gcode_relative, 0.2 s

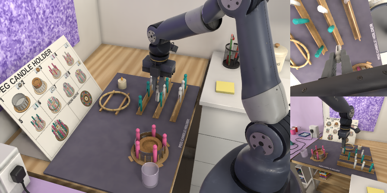R 505 -40 942, 1 0 -100, -94 -34 -1, 13. Base. Camera -78 623 1567, 56 -57 -60, -72 -70 -1

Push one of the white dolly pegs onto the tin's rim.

G91 G1 X-5.6 Y9.2 Z20.3 A0.3 B0.3 C-7.6 S10.0
